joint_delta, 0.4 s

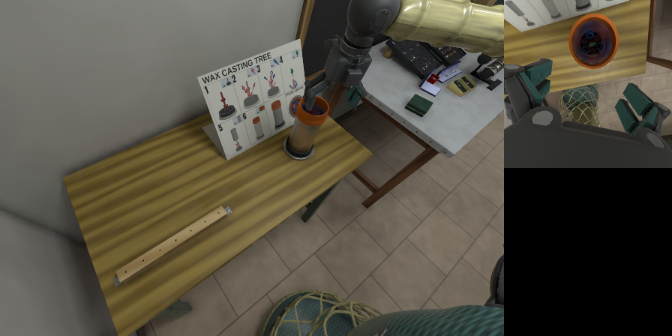R joints 129 68 69 119 109 96 -93, 595 -354 285, 2 0 -100, -61 -79 -1, 111. Torso joints 590. Base. Camera 414 147 707, 35 -40 -85, -69 -72 6

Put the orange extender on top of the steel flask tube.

R500506498519499495513500 B500500500
